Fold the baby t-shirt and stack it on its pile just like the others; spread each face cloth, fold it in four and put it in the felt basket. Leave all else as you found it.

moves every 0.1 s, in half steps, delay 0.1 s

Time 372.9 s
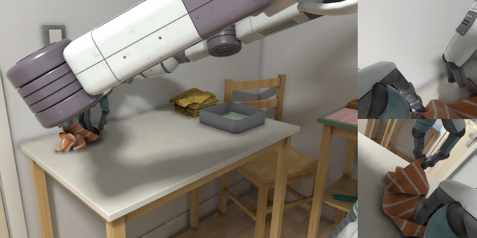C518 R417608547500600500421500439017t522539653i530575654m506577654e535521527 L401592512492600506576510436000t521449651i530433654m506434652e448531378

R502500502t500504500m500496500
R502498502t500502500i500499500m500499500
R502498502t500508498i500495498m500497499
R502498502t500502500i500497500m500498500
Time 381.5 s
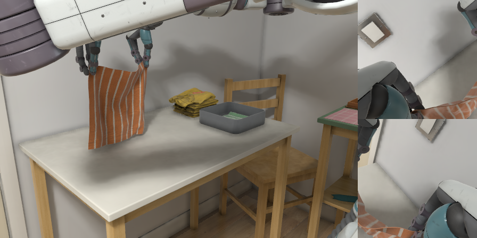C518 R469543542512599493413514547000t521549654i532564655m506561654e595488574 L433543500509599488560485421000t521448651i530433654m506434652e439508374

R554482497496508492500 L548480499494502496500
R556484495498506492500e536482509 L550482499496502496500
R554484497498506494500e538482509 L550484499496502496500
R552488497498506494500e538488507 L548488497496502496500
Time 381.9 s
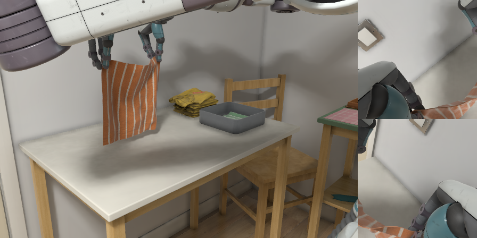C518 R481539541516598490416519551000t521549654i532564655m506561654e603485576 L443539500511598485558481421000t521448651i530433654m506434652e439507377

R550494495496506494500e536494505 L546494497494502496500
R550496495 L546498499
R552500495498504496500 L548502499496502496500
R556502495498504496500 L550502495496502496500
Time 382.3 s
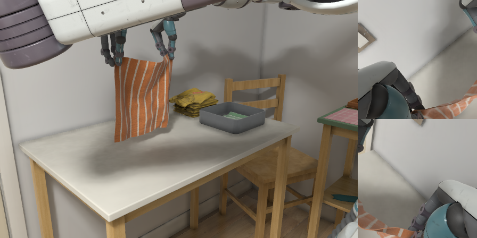C518 R492538540518598488418522553000t521549654i532564655m506561654e612484577 L453538499513597482557478421000t521448651i530433654m506434652e439507379

R558502493496504496500 L554500495496500496500e498498514
R560502491496504494500 L556502495496500498500
R560502491 L556502495496502498500
R558502493498502496500e546490499 L554502495496502498500
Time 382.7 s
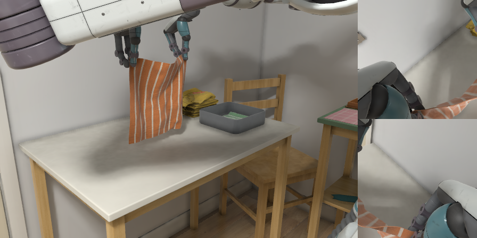C518 R504538538521597485421525556000t521549654i532564655m506561654e622485578 L465538498514597479556475421000t521448651i530433654m506434652e439508382

R556504493498502496500 L552504495496500496500
R552502493498502496500 L550502495
R548502493498502496500 L546502495498500498500
R540502493498502496500 L540502497496502498500
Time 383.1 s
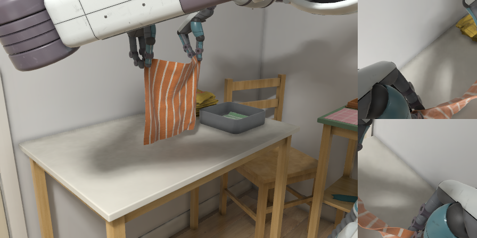C518 R516539536522596484422527556000t521549654i532564655m506561654e632483578 L476539497516596477555472421000t521448651i530433654m506434652e440509386

R532502495 L530504497
R522502496498500498500 L522502498
R514502498 L514502498
L506500500500500498500
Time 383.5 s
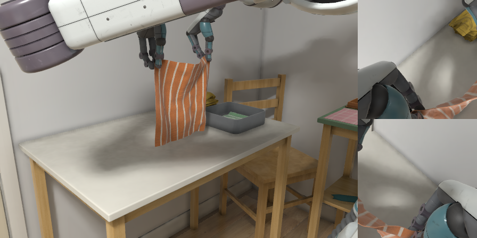C518 R522539535523596483423529557000t521549654i532564655m506561654e637483577 L482539496516596476555471421000t521448651i530433654m506434652e440510388

R502500500
hold
hold
hold
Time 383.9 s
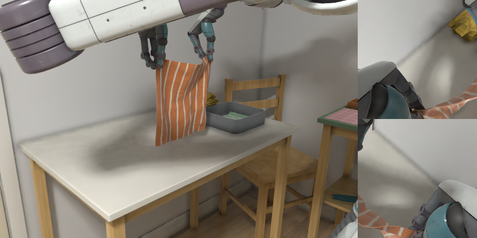C518 R523539535524596483423529556000t521549654i532564655m506561654e637483577 L482539496517595476554470421000t521448651i530433654m506434652e440510388

hold
hold
hold
hold
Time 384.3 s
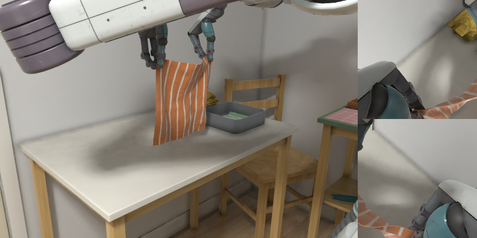C518 R523539535524596483423529556000t521549654i532564655m506561654e637483577 L482539496517595476554470421000t521448651i530433654m506434652e440510388

hold
hold
hold
hold
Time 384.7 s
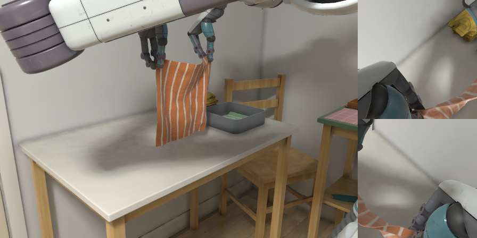C518 R523539535524596483423529556000t521549654i532564655m506561654e637483577 L482539496517595476554470421000t521448651i530433654m506434652e440510388

hold
hold
hold
R500504500500502500500 L500502500
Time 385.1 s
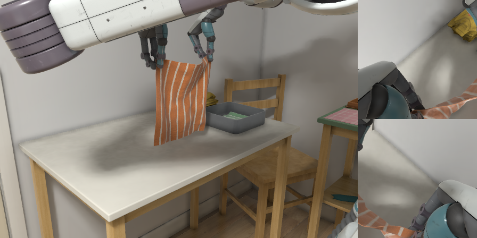C518 R523539535524596483423529556000t521549654i532564655m506561654e637483577 L482539496517595476554470421000t521448651i530433654m506434652e440510388

R500506502 L498506500
R498510502 L496510500
R498512504 L496514502
R498518506 L494516502
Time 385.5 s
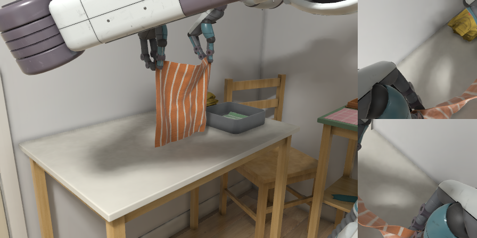C518 R523541536524596483423529557000t521549654i532564655m506561654e637484577 L482541496517595476554470421000t521448651i530433654m506434652e440511388

R498520508 L494520504
R498522508 L492520504
R496522508 L492522504
R496522508 L492522504500500502500
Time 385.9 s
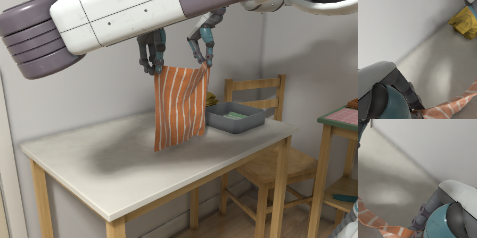C518 R522545537524596482423529557000t521549654i532564655m506561654e637486577 L480545497517595476554470421000t521448651i530433654m506434652e441513387

R494522508e498502500 L492524506
R494522508 L490522508
R492522510 L490522508
R488522512 L488522510e500502500
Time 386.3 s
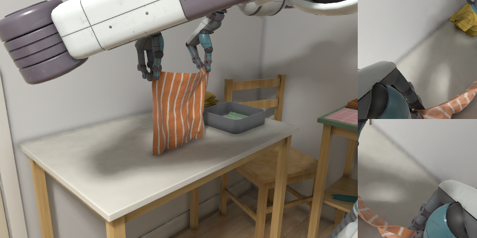C518 R521550539524596482423530557000t521549654i532564655m506561654e637487577 L478550499516596475554470422000t521448651i530433654m506434652e442515387

R486522514 L486524514
R486524514 L484524516
R484526516 L484524518
R482526518 L484526518
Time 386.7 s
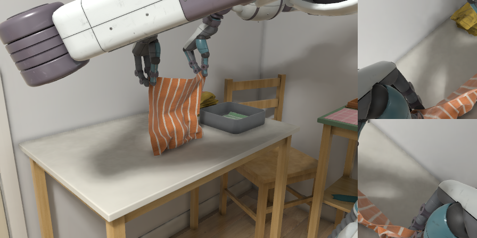C518 R518555542524596482423530557000t521549654i532564655m506561654e634490577 L476555502516596475554470422000t521448651i530433654m506434652e442517388

R482526520 L484526518
R482526518 L482526518
R482528518 L480526518
R480528518 L480528518
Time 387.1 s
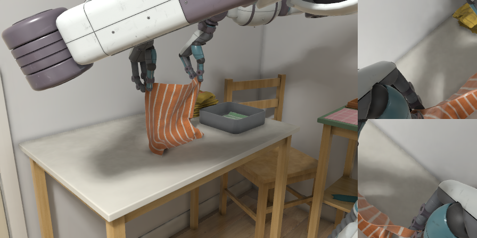C518 R514560546524595482423530557000t521549654i532564655m506561654e632492577 L472560506516595475554470422000t521448651i530433654m506434652e443519390

R480530520e486504500 L482530520
R480530520 L480530520
R480530522 L478530522
R480532522 L478532522
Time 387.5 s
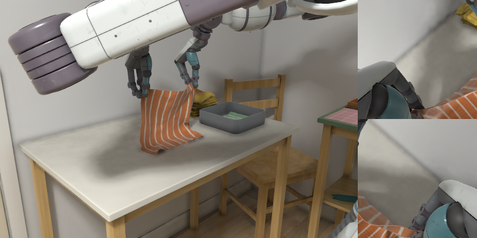C518 R510567550524596482423530557000t521549654i532564655m506561654e628494577 L468566510517595475554470421000t521448651i530433654m506434652e444521392

R478532522 L478534522
R478534524 L478534522
R476534524 L478534522
R476532524 L476532524e504504516
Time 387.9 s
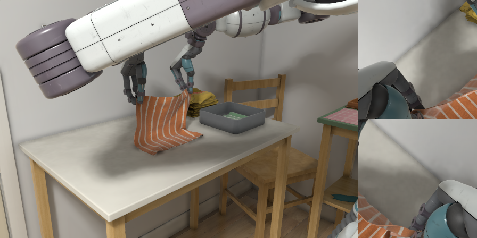C518 R506574555524595482423530557000t521549654i532564655m506561654e624497576 L463574515517595475554470422000t521448651i530433654m506434652e446524395

R478530522 L476530524
R478530522 L476528524
R478528522 L480530522
R478528522 L478528520
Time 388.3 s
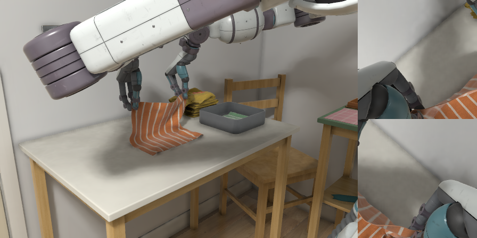C518 R501580560524595482423530557000t521549654i532564655m506561654e620500576 L458580520517595475554470422000t521448651i530433654m506434652e447525399

R478526522e478506498 L478526520
R480526522500500500500 L478526522500500500500
R480524522 L480526522
R478526520500500500500 L480526522500500500500
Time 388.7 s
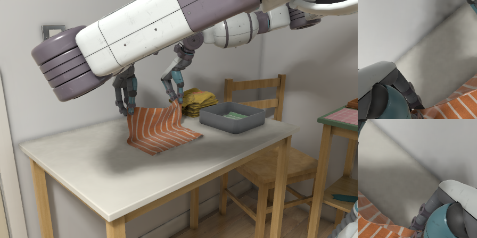C518 R496586565524595482424530557000t521549654i532564655m506561654e615502575 L454586525517595475554470422000t521448651i530433654m506434652e449526403

R478526522500500500500 L480526522
R480524522 L478524522500500500500
R480524520500500498500 L478522520498500500500
R480522520 L480522520
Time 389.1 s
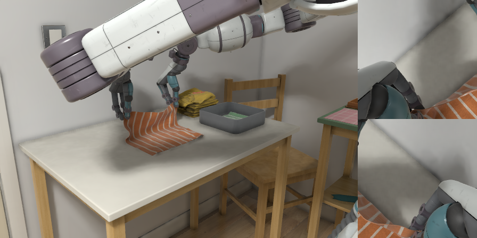C518 R492591570525595482424531557000t521549654i532564655m506561654e610505574 L449591529518595474554469422000t521448651i530433654m506434652e451528408

R480522520498500500500 L480522520500500500500e506496524
R480520520498500500500 L480520520500500500500
R480516520 L482516520500500500500
R482518518 L482518518
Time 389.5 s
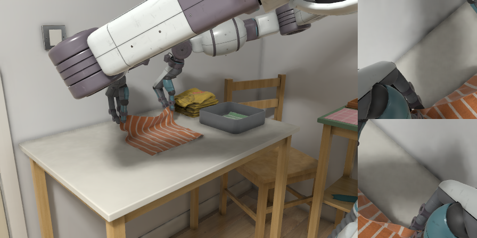C518 R487596574526595480424532556000t521550654i532564655m506561654e605507573 L445596534518595473554468422000t521448651i530433654m506434652e453527413

R482518518500500498500 L480518518498500500500
R480516520e472502495 L480516520
R478516520 L480516520498500498500
R480516522500500498500 L480518520
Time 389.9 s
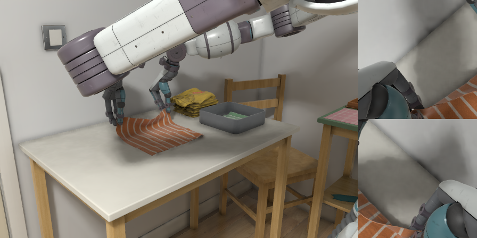C518 R483599578527594480424533556000t521550654i532564655m506561654e600508571 L441599538519594472554466423000t521448651i530433654m506434652e455527419

R480516520498500498500 L480516522
R480516518498500498500 L482516520498500500500
R482516520 L480514518
R482514516 L482512518498500500500
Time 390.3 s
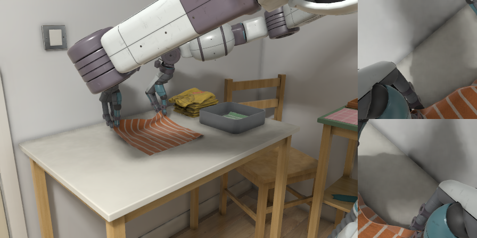C518 R479603582529593479425536556000t521550654i532564655m506561654e593510569 L437603542520593470553464423000t521448651i530433654m506434652e458527426

R486512516500500498500 L484512516
R488510512 L488510514500500500500
R488506512 L490508510
R492504508500502500500 L492504508500500500500
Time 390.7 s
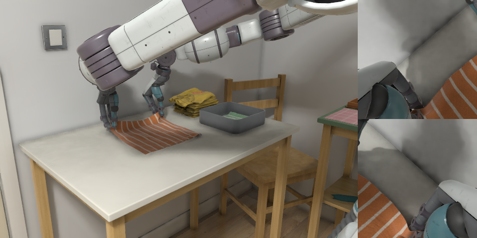C518 R476605586530593478425537555000t521550654i532564655m506561654e589512568 L434605545521593470553463423000t521448651i530433654m506434652e461527431

R494502504 L496504506
R498502502500500500500 L498502502
hold
hold
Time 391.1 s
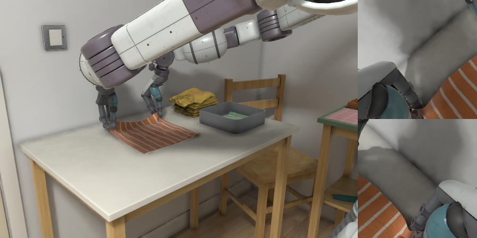C518 R475606587530593478426537556000t521550654i532564655m506561654e588512567 L433606546521593470553463423000t521448651i530433654m506434652e461526433

hold
R500496500 L500494500
R502490500502500502500 L500488500502500502500
R502484498502500504500 L500484498
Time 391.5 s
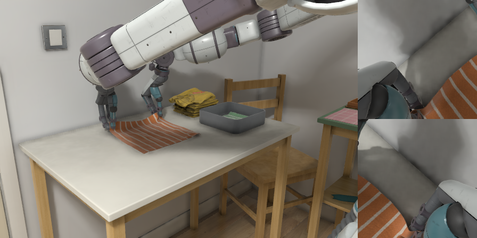C518 R475605587529593478425536556000t521550654i532564655m506561654e589511568 L433605546520593470553464423000t521448651i530433654m506434652e461526432

R504484496502500504500 L504484496504500502500
R504484496504500504500e514486510 L506484496504500502500
R504482496504502504500 L504482496504500504500
R506480494502502506500 L504482494506502504500e484494476
